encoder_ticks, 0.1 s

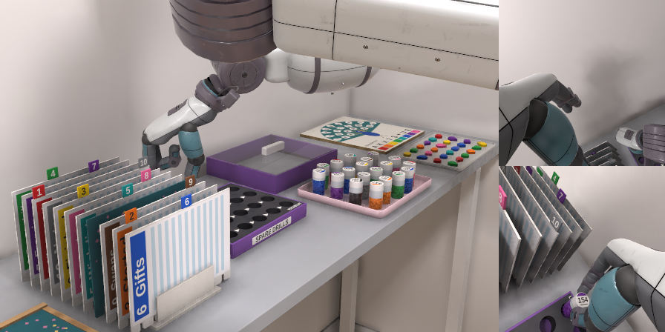R joints 107 23 -88 74 65 -51 27, 916 24 883, 0 0 -100, 86 50 0, 9, tips 22 37 153, 24 78 154, 9 55 79. L joints 122 24 -55 85 58 -105 47, 831 66 1325, 0 0 -100, -100 0 0, 119, tips 22 14 152, 30 -130 154, 6 -130 154. Torso joints 429. Camera 145 890 1325, 54 -78 -33, -82 -57 0
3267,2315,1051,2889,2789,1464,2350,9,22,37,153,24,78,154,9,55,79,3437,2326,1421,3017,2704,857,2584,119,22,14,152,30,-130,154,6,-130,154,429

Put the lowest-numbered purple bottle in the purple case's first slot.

3261,2314,1050,2889,2783,1469,2352,0,23,52,148,26,62,149,9,55,79,3437,2326,1421,3017,2704,857,2584,119,22,14,152,30,-130,154,6,-130,154,429
